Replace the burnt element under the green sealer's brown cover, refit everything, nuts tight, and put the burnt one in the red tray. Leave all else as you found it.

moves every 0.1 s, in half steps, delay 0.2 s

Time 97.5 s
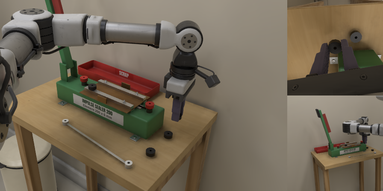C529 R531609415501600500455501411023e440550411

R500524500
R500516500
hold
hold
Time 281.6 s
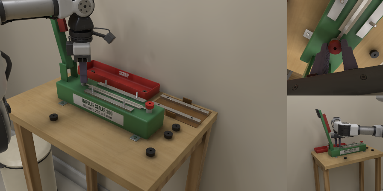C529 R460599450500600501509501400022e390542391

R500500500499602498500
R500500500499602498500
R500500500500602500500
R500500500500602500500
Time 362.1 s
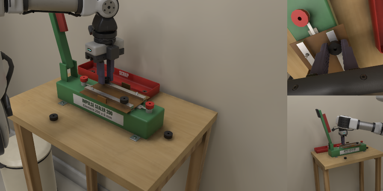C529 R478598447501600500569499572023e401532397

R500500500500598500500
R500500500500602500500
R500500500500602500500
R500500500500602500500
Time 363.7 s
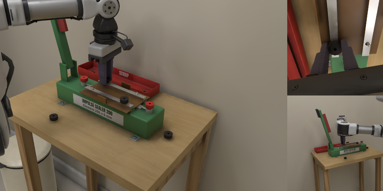C529 R478598447500600501449501414023e400543399

R500500500502602499500
R500500500500596500500
R500500500500560500500
R500500500500522500500
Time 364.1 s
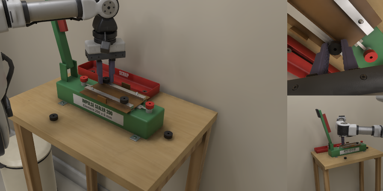C529 R478598447501600501404501473023e400545399

hold
hold
R500500500500500500510
R500500500500500500508
hold
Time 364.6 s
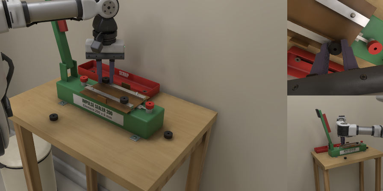C529 R478598447501600501400501491023e400545399

hold
R500500500500492500500
R500500500500456500500
R500500500500418500500
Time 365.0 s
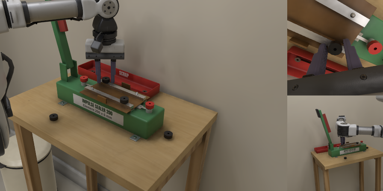C529 R478598447501600501401501490031e400545399

R500500500500402500500
R500500500500398500500
R500500500500398500500e500498500
R500500500500398500500
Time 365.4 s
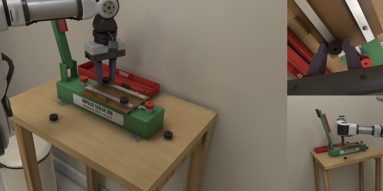C529 R478598447501600501418501443031e400543399

R500500500500398500500
R500500500500398500500
R500500500500398500500
R500500500500398500500
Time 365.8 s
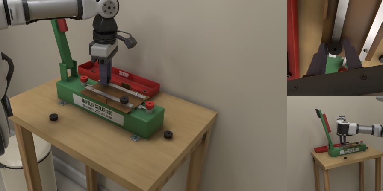C529 R478598447501600501490501400031e400542398

R500500500500398500500
R500498500500398500500
R500498500500398500500
R500500500500398500500
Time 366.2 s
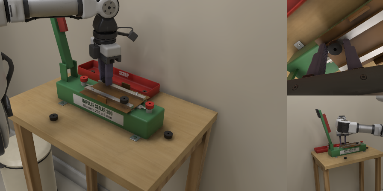C529 R478598447501600500562500422031e400540398

R500502500500398500500e503492500
R500500500500398500500
R500500500500398500500
R500500500500398500500
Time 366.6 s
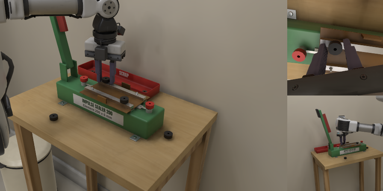C529 R478599447501600500599499488031e400537398

R500500500500398500500
R500500500500406500500
R500500500500442500500
R500500500498480501500
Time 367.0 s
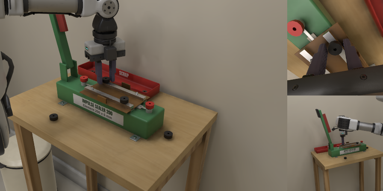C529 R478598447501600500580499560031e401534397

hold
R500500500500500500469
hold
hold
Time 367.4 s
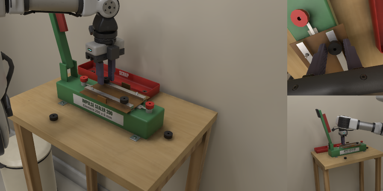C529 R478598447501600500569500573031e401532397

hold
hold
hold
R500500500500508500500
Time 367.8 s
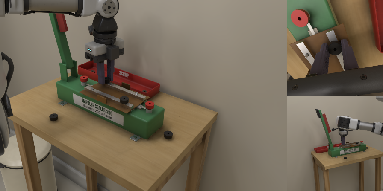C529 R478598447501600500569499573023e401532397

R500500500500544500500
R500500500500582500500e497520502
R500500500500600500500
R500500500500604500500
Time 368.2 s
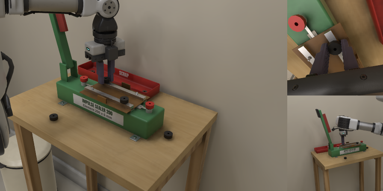C529 R478598447501600500578499562023e401533397

R500500500500606500500
R500500500500604500500
R500500500500604500500
R500500500500606500500
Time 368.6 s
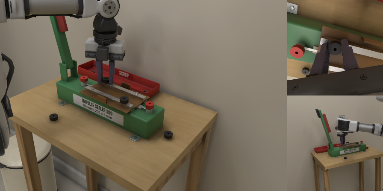C529 R478598447500600500598500480023e401537398

R500500500499606498500
R500500500499604498500
R500500500500604500500
R500500500500604500500
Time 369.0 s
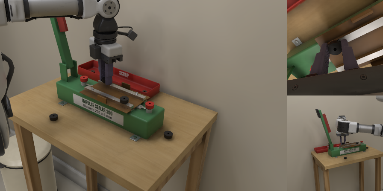C529 R478598447500600500563500422023e400539398

R500500500500604500500
R500500500500604500500
R500500500499606498500
R500500500499606498500
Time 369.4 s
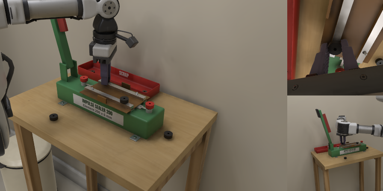C529 R478598447500600501479501402023e400541398

R500500500500604500500
R500500500500602500500e502514503
R500500500500592500500
R500500500500578500500
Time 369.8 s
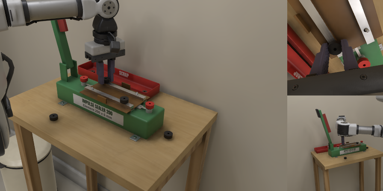C529 R478599447501600501416501446023e400543399

R500500500500564500500
R500500500500550500500
R500500500500528500500
hold
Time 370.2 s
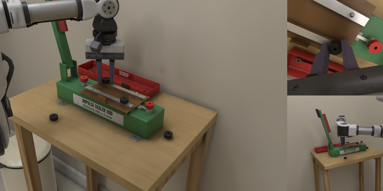C529 R478599447501600501400501493023e400545399

hold
R500500500500526500500
R500500500500546500500
R500500500500534500500
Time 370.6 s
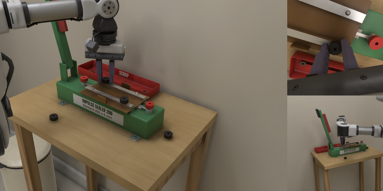C529 R478599447501600501400501507023e400546399

hold
hold
R500500500500502500510
R500500500500502500508
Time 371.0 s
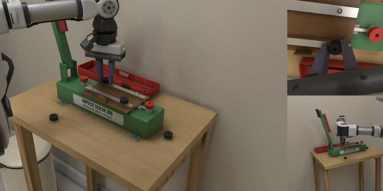C529 R478599447501600500403501526023e400546399

hold
hold
hold
hold
hold
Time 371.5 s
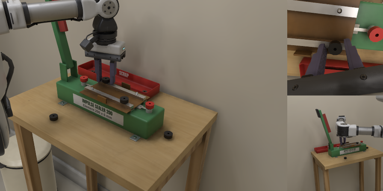C529 R478599447501600500404501527031e400546399

hold
R502488499500498500505
R506474495500494500500
R522468483500482500500
R539468468500470500500
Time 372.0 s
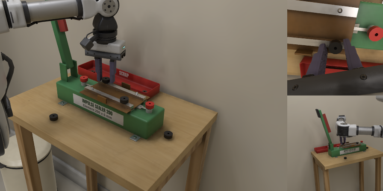C529 R478597446501600500403501526031e400545399

R553480454500466500500
R563492447500466500500
R568498444500466500500
R569500442500464500500
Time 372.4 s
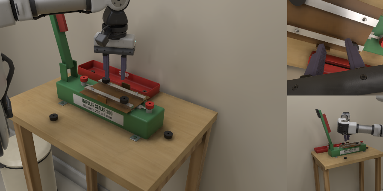C529 R487591438501600501400501505036e403541400

R569500442500464500500
R568500444500464500500
R568500444500464500500
R568500444499466498500
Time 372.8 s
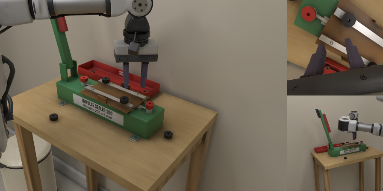C529 R502591425500600501402501478036e412539404

R568502444500466497500e555498516
R566508445502464499500
R558526451500464500500
R547546462500466500500
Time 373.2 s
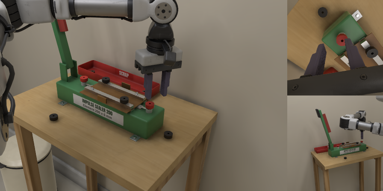C529 R517592413501600501412501453036e424537407

R526560478499466498500
R510562493499464498500
R502554499500464500500
R500544500500468500500
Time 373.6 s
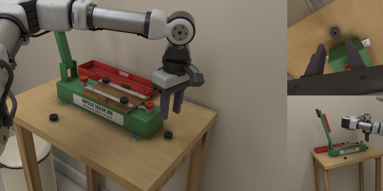C529 R525602406501600500427501431036e433539410

R500532500500478500500
R500518500
R500508500502498499500
hold
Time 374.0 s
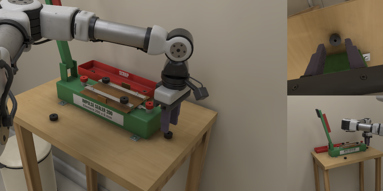C529 R525611406500600500443501418036e434543410

hold
R500500500
R500502500
R499516498497500500500
R499528498
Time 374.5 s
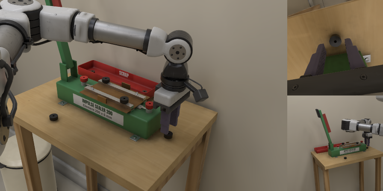C529 R525612406501600501443501418036e434544410

R500530500
R502524499
R500514500
R500504500
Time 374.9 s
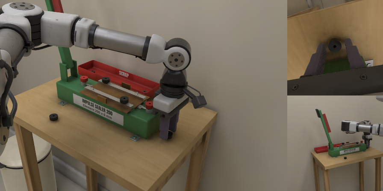C529 R525616405501600500443500418036e434546411

hold
R500500500500500500464
R500500500
hold
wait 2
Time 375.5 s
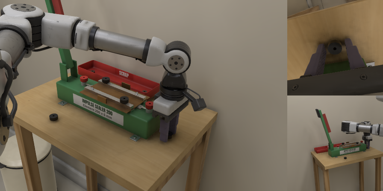C529 R525618405501600500443501418036e434547411

hold
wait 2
R500494500
R500488500500498500500
R500480500500486500500
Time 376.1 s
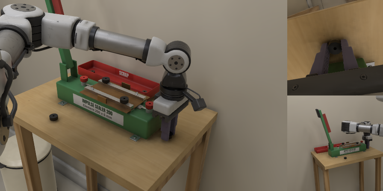C529 R525618405501600500443501418023e434547411

R500474500500474500500
R500466500500468500500
R500460500500466500500
R500452500500464500500
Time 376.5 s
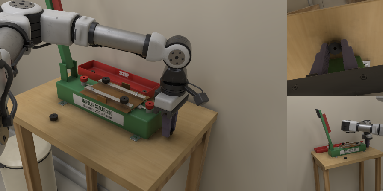C529 R525614405501600500452501412023e434545410

R500448500500464500500
R500446503500464500500
R496448505500464500500
R488452511500464500500
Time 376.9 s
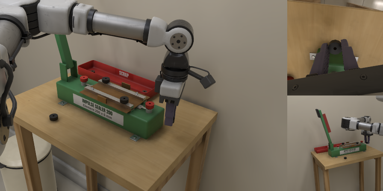C529 R525604405501600500477500403023e434539410

R480458520500464500500
R472470529500464500500
R467482533500464500500
R463492538500464500500
